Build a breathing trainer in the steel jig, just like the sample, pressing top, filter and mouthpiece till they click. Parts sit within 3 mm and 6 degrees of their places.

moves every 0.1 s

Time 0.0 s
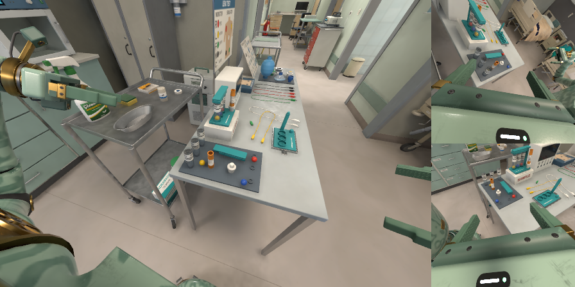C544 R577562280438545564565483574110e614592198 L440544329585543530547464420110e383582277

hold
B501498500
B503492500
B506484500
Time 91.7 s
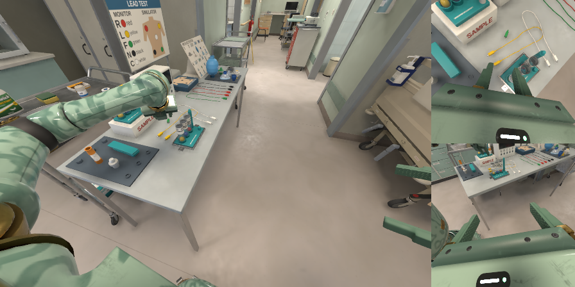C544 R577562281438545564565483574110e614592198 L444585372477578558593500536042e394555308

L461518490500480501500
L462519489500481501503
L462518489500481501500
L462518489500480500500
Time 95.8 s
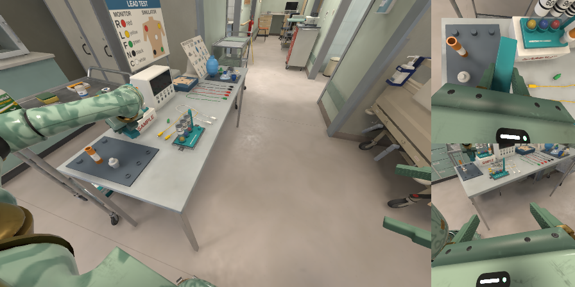C544 R577562281438545564565483574110e614592198 L407594365448577537558500581035e381550296

L533495513500519500500
L533495512500519500500
L533495512500519500500
L533495512500519499500e506500507
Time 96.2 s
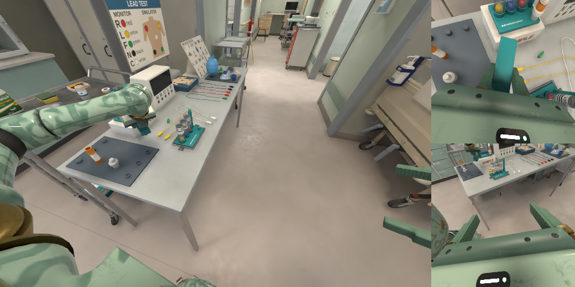C544 R577562281438545564565483574110e614592198 L421592371460577550579501562035e385553299

L533494512500519499500e507501507
L534494512500519500500e508503508
L534495512500519500500e509505508
L534495512500519500500
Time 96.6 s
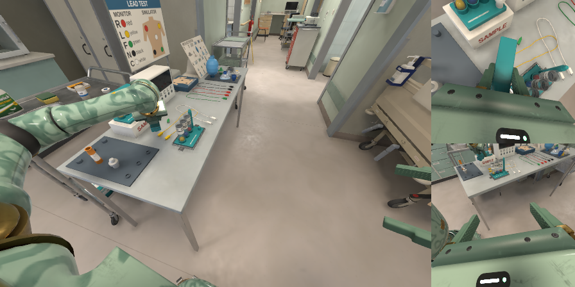C544 R577562281438545564565483574110e614592198 L435590376475577559592501538035e388554303

L533495511500519499500
L533495510500520499500
L534494511501519499500
L534494511501519500500
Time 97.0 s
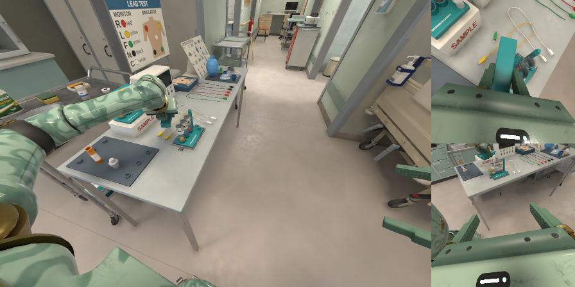C544 R577562281438545564565483574110e614592198 L449588381493577563599500511035e393556307

L534495510500519500500
L533495510500519499500
L533495510500519499500
L531496509500518500500
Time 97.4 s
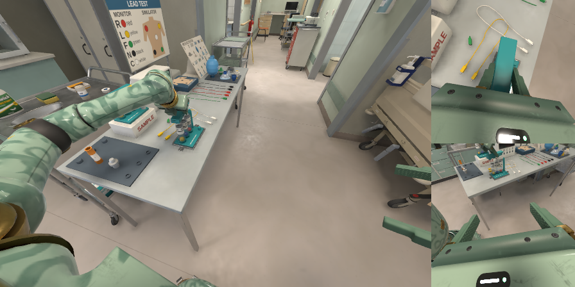C544 R577562281438545564565483574110e614592198 L463586386511577563599500483035e398558311

L528500507500516500500
L518507504500510499500
L508513502500504499500
L502510500
